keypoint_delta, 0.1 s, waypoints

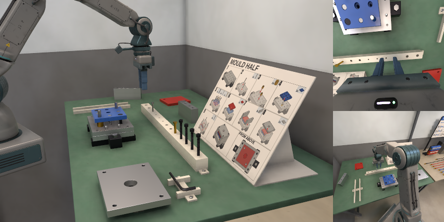R -97 259 1212, 0 100 0, -31 0 95, 26. Base. Camera 1263, -1 29 96, 100 3 0

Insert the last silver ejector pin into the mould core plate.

R527530540506500500506500500 B500500500
